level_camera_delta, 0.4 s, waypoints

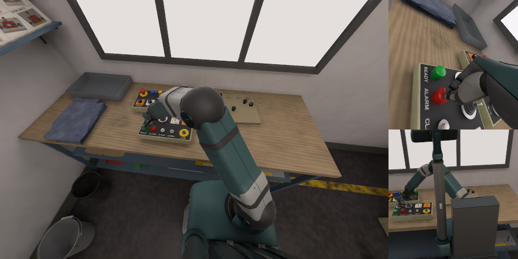R -263 645 478, 0 100 0, -69 0 72, 0, tips 14 38 125, 18 47 124, 7 44 69. Base. Camera 747, 0 82 57, 100 0 0

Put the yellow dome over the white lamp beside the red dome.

R500495500500501500500t501507499i499501501m500500503 B500500500
